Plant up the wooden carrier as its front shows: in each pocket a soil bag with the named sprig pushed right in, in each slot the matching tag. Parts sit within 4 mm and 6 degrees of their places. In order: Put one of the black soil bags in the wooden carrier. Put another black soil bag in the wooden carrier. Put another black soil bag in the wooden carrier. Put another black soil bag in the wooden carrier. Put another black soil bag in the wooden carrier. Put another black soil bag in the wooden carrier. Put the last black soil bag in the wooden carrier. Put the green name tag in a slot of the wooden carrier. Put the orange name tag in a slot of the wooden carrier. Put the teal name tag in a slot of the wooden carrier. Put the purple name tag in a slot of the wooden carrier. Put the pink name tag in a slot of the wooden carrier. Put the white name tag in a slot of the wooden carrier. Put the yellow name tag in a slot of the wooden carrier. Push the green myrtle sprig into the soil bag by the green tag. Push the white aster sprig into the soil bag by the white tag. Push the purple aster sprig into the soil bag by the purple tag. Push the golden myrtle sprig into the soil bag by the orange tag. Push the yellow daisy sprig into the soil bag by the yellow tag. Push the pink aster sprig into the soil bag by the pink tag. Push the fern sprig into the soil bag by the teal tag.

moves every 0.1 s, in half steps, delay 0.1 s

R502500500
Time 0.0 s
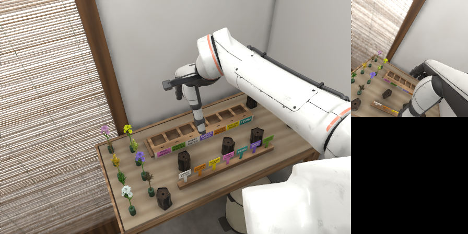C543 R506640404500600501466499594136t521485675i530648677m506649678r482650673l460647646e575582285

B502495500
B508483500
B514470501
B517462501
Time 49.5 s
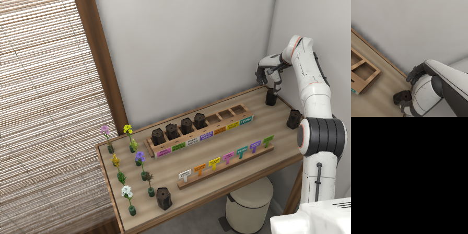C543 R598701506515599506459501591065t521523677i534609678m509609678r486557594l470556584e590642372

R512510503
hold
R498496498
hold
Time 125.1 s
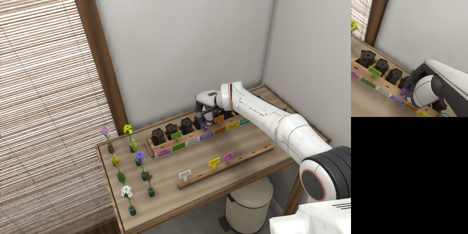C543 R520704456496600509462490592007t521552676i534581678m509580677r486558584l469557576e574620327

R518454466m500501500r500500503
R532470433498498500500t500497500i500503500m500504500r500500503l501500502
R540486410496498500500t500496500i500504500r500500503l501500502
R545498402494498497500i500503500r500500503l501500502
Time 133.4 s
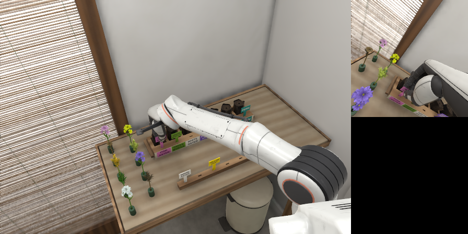C543 R475702436497600508463492592000t521557676i534575678m508577677r486561579l469559572e564621329

R502510498502500500500
R502510498
R502510498502500500500
R502506498
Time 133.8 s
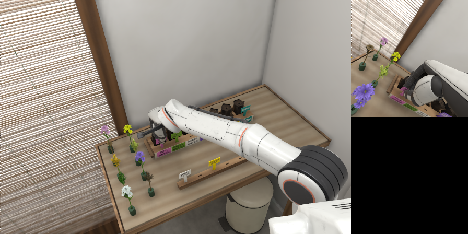C543 R475705436497600509463491592000t521557676i534575678m508577677r486561579l469559572e564621328

R502502498
R502498498
hold
R502498500
hold
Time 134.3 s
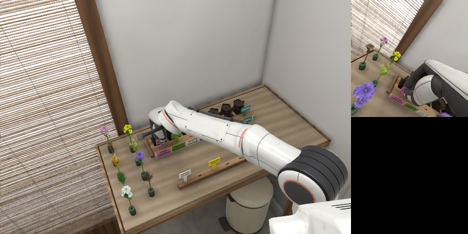C543 R475705436497600509463490592000t521557676i534575678m508577677r486561579l469559572e564621328

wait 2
Rt501506498i499496499m500496498
Rt500502500i500499500m500499500
Rt500499500i500501500m500501500
Rt500499500i500502500m500502500
Rt500498500i500502500m500502500
Rt500498500i500503500m500503500
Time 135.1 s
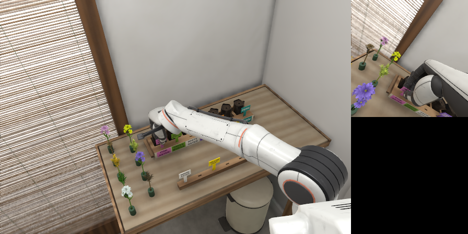C543 R475705436497600509463490592001t521555677i534577678m509578678r486561579l469559572e564621328

Rm500502500r500500501l500500501
Rt500499500i500503500r500499502l500499502
R502492498t500499500r500497509l501497507
R502470498t500499500r500498506l501498505
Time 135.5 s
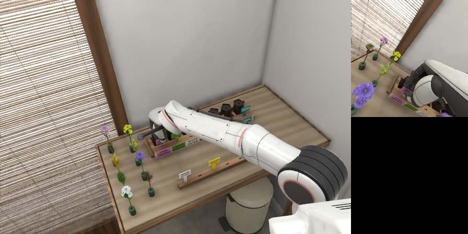C543 R475705436497600509463490592006t521553677i534580678m509581678r486560581l468559573e564621328

R507450493l501498507
R524452465m500501500r500500503l501499506
R542470434498498500500t500496500i500503500m500504500
R552488415496496500500i500504500r500500503
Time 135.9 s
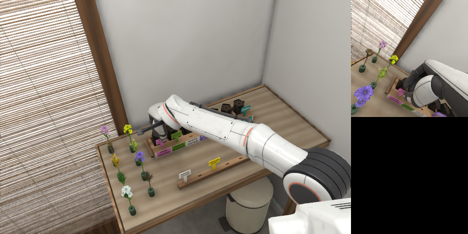C543 R477698433497600509463490592007t521552677i534581678m509581678r486558588l469555582e568620325

R557500410494496499500r500500503
R557504408492498497500r500500503
R557504410492498497500
R552506417492496497500r500499502
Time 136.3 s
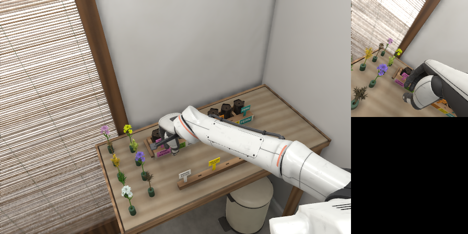C543 R488697414497600507461492592015t521549676i534585678m509584678r486558592l470555584e582618310

R544510429
R532516447494498497500
R522518466
R510512485
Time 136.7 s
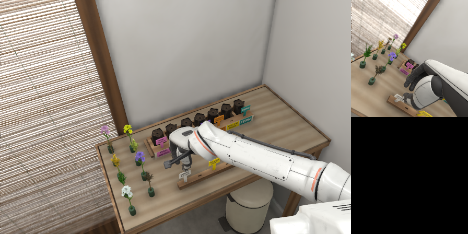C543 R497699399497600504459495591015t521549677i534585678m509585678r486557594l470555584e594620300

hold
hold
R502498500
R502502498
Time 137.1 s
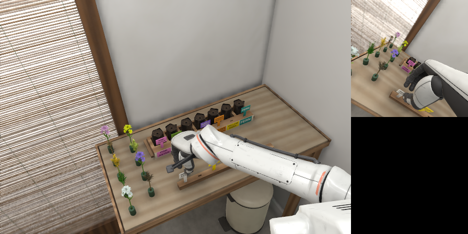C543 R498700397498600503459496591015t521549677i534585678m509585678r486557594l470555584e595620299

R500516498
R500528500
R500530500
R502524500
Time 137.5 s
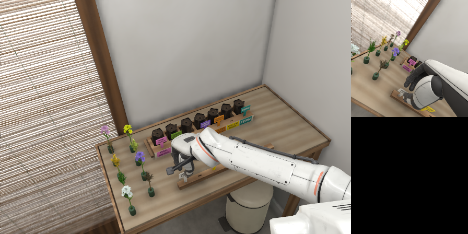C543 R498703396498600503459497591015t521549677i534585678m509585678r486557594l470555584e594620299

hold
R502502500500502500500
R500498500
Rt500503500i499496500m500497500
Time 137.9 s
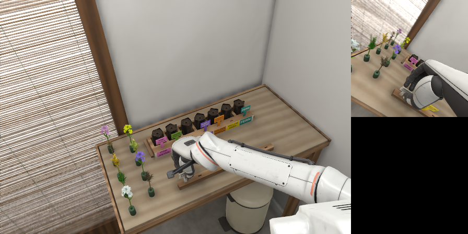C543 R498707396498600503459497591015t521549677i534585678m509585678r486557594l470555584e593620300

Rt500505500i499495500m500495500
Ri500495500
Rt500504500i500495500m500495500
Rt500504500i500495500m500495500
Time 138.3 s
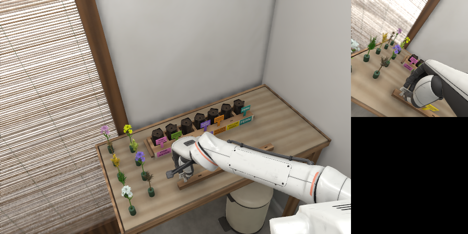C543 R498707396499600503459497591006t521553677i533580678m509580678r486557594l470555584e593620300

Rt500504500i500494500m500495500
Rt501500500i500498500m500499500
Rt501504498i499498499m500499499r500500499
Rt501509497i499497498m500497498r500500496l500501497
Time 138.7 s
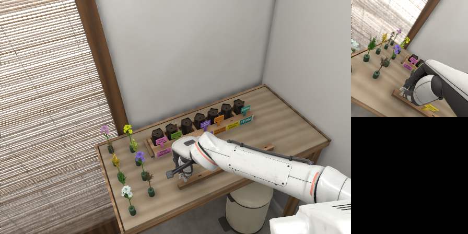C543 R498707396498600503459497591000t521555677i534575679m509576678r486557594l470555584e593620300

Rt501512496i499496498m500496497l501501496
Rr500500496
Ri499495498m499495498r500500496l501501497
Rr500500496l501501497
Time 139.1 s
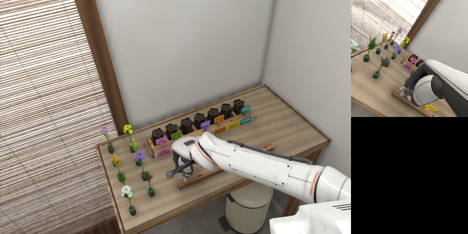C543 R498707396498600503459497591000t521557676i534576678m509576677r486557590l470556580e593620300

Rr500501496l500501497
R500500502r500501496l500501497
hold
Rr499501496l500501497
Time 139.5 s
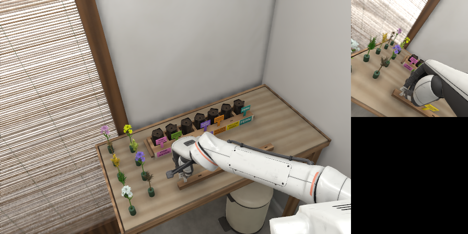C543 R498707397498600503459497591000t521557676i534575678m508576678r487558585l470558576e593620300

hold
hold
R502484500r500502498l500501498
R502460500
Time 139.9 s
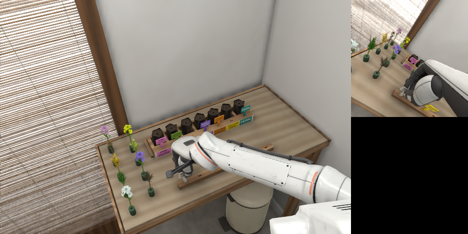C543 R498707397499600503459497591000t521557676i534575678m508576678r486558581l469559573e593620300

R504448519
R507452547
R512466576500500500500
R514480592502502500500
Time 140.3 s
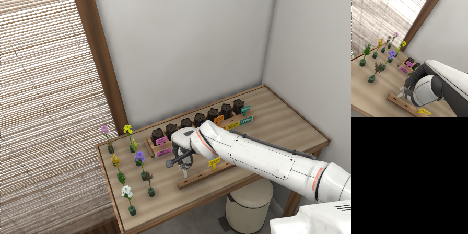C543 R499698401498600503459497591000t521557676i534575678m508576678r486560579l469560572e592620300

R515490602504502500500
R514492604
R514492604506502501500
R516492605
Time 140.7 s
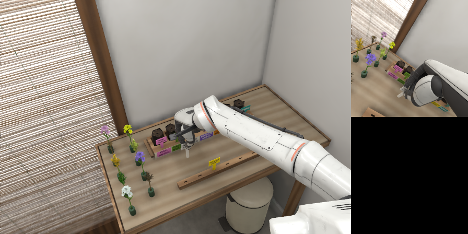C543 R501695422499600503460496592000t521557676i534575678m508576678r486560579l469560572e582618309

R515494596506502503500
R512496586
R510502568506502501500
R507510543
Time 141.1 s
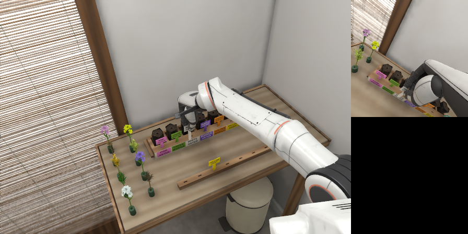C543 R504693444498600505461494592000t521557676i534575678m508576678r486560579l469560572e574619322

R504510521
R501506506
R502500500
hold
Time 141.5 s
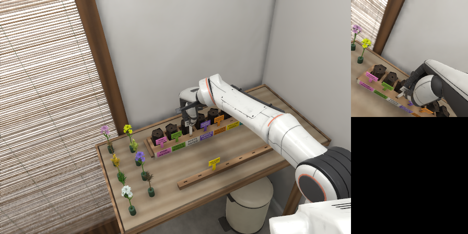C543 R505695450498600507461493592000t521557676i534575678m508576678r486560579l469560572e572620326

hold
hold
hold
R500498496
Rt500509497r499501500
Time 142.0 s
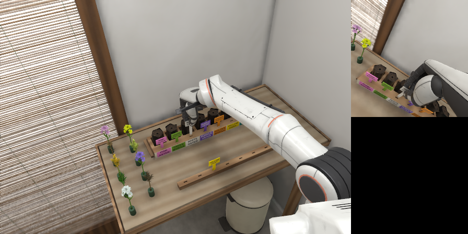C543 R505695450498600508461492592000t521557676i534575678m508576678r486560579l469560572e572620326

hold
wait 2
R502502500
R504508500
R504510500
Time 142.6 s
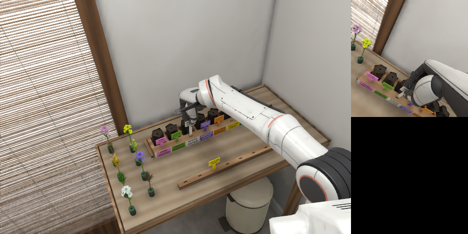C543 R505696450498600508461492592000t521557676i534575678m508576678r485561579l469560572e572619326

R502506500
R502506498
R502508498
R502510498
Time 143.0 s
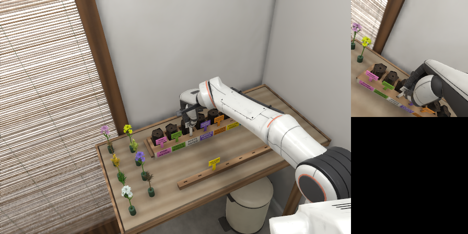C543 R505698450498600507461492592000t521557676i534575678m508576678r485561579l469560572e572620326

R500510498
R500510498
R502510498
R502510496502500502500
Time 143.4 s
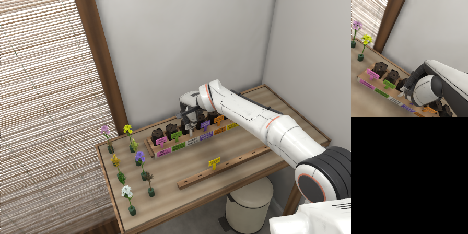C543 R505700450498600507461492592000t521557676i534575678m508576678r485561579l469560572e572620327

R502510496
R502508496502500500500
R502508498504500500500
R502510496
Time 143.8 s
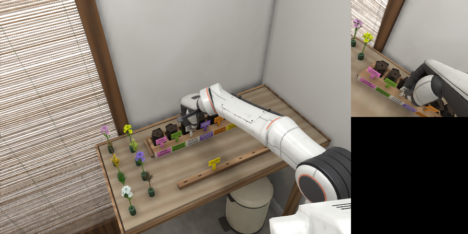C543 R505703450497600508461491592000t521557676i534575678m508576678r485561579l469560572e572620326

R502510496502500502500
R502508498502500502500
hold
hold
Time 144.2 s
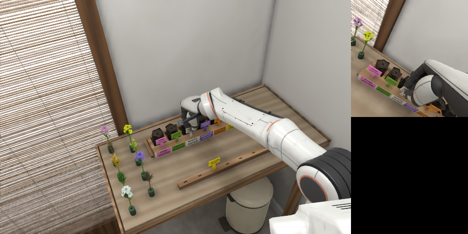C543 R505705450496599510461489592000t521557676i534575678m508576678r485561579l469560572e572619326

R502498498
hold
hold
hold
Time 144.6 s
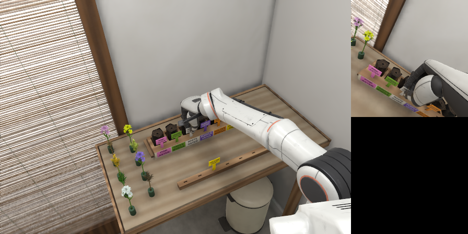C543 R505705449496599510462489592000t521556676i534575678m508576678r485561579l469560572e573619326

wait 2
Rt500505499i499497499m500497499
Rt500501500i500499500m500499500
Rt500499500i500501500m500501500
Rt500499500i500502500m500502500
Rt500498500i500503500m500503500
hold
Ri500503500m500502500r500499502l500499502
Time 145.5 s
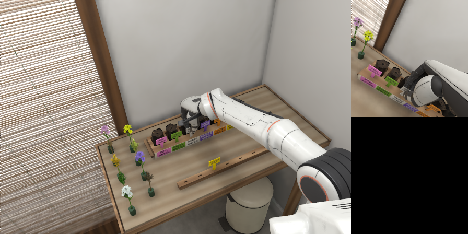C543 R505705449496599510462489592003t521554676i534578678m508579678r485561579l469560572e573619326

Rm500502500r501496505l501496504
Rt501499500i500502500r500498508l500498505
Rr500499506l501498508
R502484500r500500503
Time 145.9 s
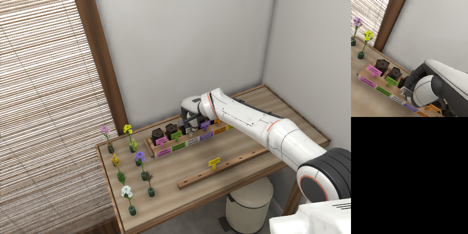C543 R505705449496599510462489592007t521553676i534581678m508581678r486558586l469557577e573619326

R502460500t500499500r500500503l501499505
R510450481r500500503
R526460449498500498500r500500503l501500502
R539480422496498498500t500496500i500504500m500504500r500500503
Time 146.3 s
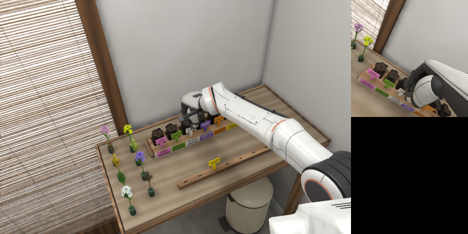C543 R507698447496599510462489592008t521552676i534581678m508581678r486557590l469556583e574619323

R546492411494498497500r500500503
R549502405492498497500
R549504403492498497500
R547506409492498497500
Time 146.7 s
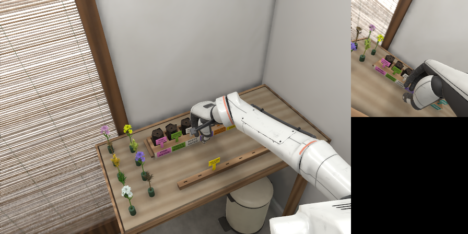C543 R516696427498600508460492591016t521548677i534585678m509585678r486557594l470556584e583618306

R544506418492498497500
R534510435492498497500
R523516456
R515516476
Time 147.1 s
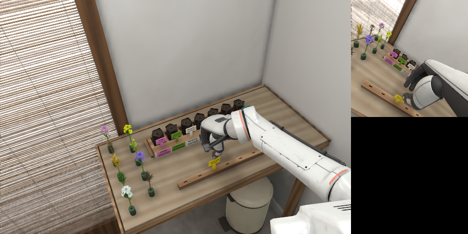C543 R524698411498600504459495591016t521548677i534585678m509585678r486557594l470556584e591622290

R507508489
R502502498
hold
hold
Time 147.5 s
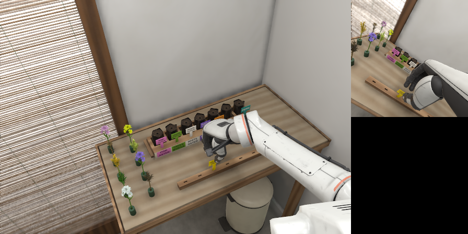C543 R526700409499600503459497591016t521548677i534585678m509585678r486557594l470556584e592623288

hold
hold
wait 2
R502516502
R502530504
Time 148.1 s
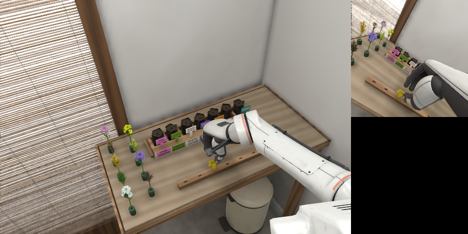C543 R526700409499600503459497591016t521548677i534585678m509585678r486557594l470556584e592622288

R502534502
R502524500
R502514498
R500504500
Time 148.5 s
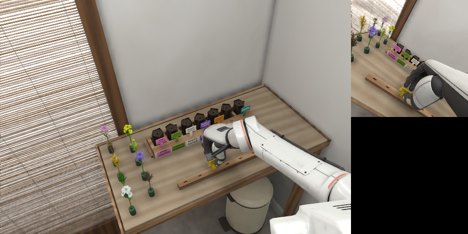C543 R526707409499600503459497591016t521548677i534585678m509585678r486557594l470556584e591622290

hold
Rt500503500i500497500m500497500
Rt500505500i500495500m500495500
Rt500505500i500495500m500495500
Rt500505500i500495500m500495500
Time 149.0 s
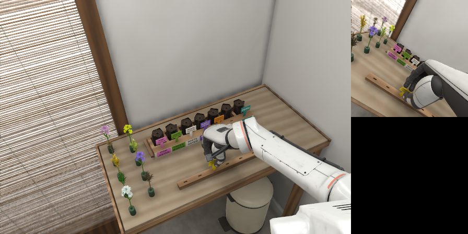C543 R526707409499600503459497591010t521551677i534582678m509582678r486557594l470556584e591622290

Rt500504500i500495500m500495500
Rt500504500i500495500m500495500
Rt500504500i500496500m500496500
Rt500504499i499498499m500499499r500500499
